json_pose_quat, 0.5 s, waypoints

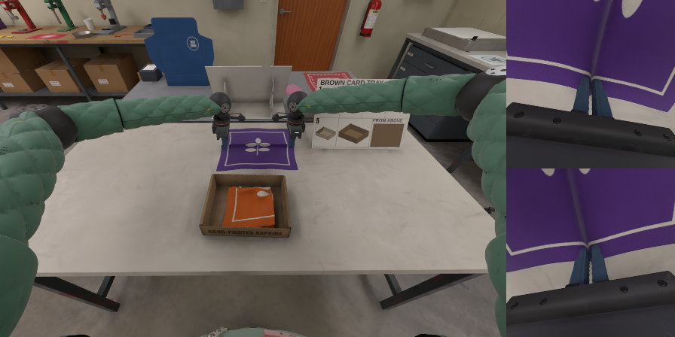R 871 -180 13, 0 0 -100, 100 2 0, 6. L 864 129 13, 0 0 -100, -100 -2 0, 6. Base. Head 0 45. Camera 147 0 591, 70 0 -71, 0 -100 0
{"right": {"position": [0.871, -0.180, 0.013], "rotation": [0.001, 0.701, 0.714, -0.002], "gripper": 0.006}, "left": {"position": [0.864, 0.129, 0.013], "rotation": [0.000, 0.714, -0.701, -0.001], "gripper": 0.006}, "base": [0.000, 0.000, 0.000], "head": [-0.001, 0.784]}

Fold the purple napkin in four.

{"right": {"position": [0.866, -0.178, 0.027], "gripper": 0.001}, "left": {"position": [0.860, 0.130, 0.028], "gripper": 0.002}, "head": [-0.002, 0.782]}
